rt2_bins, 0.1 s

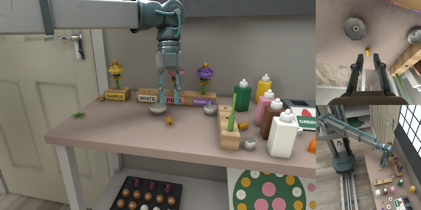R 640 505 869, 6 -22 -97, 96 28 0, 27. Base. Camera 737 -37 1077, -22 90 -38, 97 23 -1

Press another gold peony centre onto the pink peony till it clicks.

0 128 128 127 128 128 128 182 128 128 128
